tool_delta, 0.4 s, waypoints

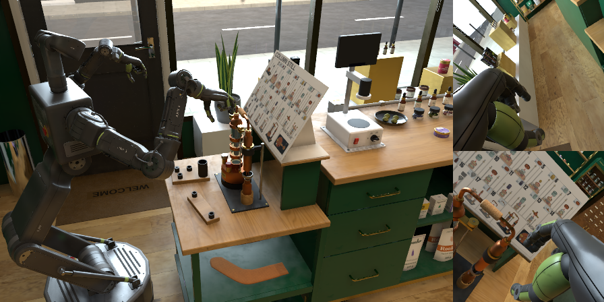R -24 618 1331, 25 97 8, 88 -26 40, 60, tips 15 10 124, 24 84 126, 6 85 125, -10 40 66, -21 39 59. L -454 691 1935, 16 98 8, -89 18 -42, 31, tips 15 -15 124, 15 -78 125, 6 -43 74, -10 -40 66, -21 -39 59. Base. Camera 1074, 0 50 86, 100 1 0

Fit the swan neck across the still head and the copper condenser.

done
